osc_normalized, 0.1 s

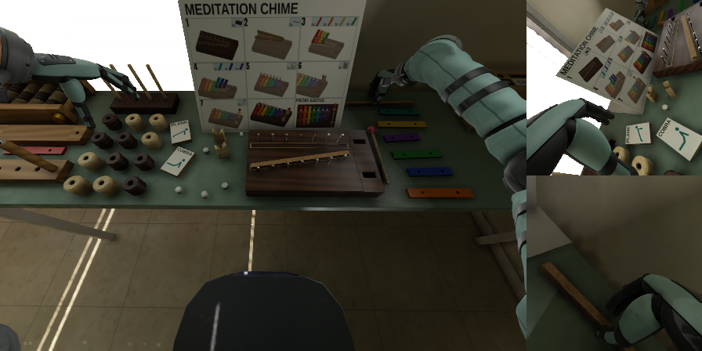R 727 -351 810, 0 0 -100, 100 2 0, 23, tips 12 22 105, 18 57 106, 3 57 105. L 500 300 963, 0 0 -100, -82 58 0, 81, tips 13 10 103, 18 -89 104, 3 -90 105. Base. Head 1 45. Camera 216 1 1218, 48 1 -88, 1 -100 0

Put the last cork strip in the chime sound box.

[0.002, 0.001, -0.029, 0.000, 0.000, 0.000, 0.42, 0.000, 0.000, 0.000, 0.000, 0.000, 0.000, 0.000, 0.000, 0.000, 0.000, 0.000, 0.000, 0.000, 0.000, 0.000, -1.00, 0.000, 0.000, 0.000, 0.000, 0.000, 0.000, 0.000, 0.000, 0.000, 0.000, 0.000, 0.000, 0.000, 0.000]
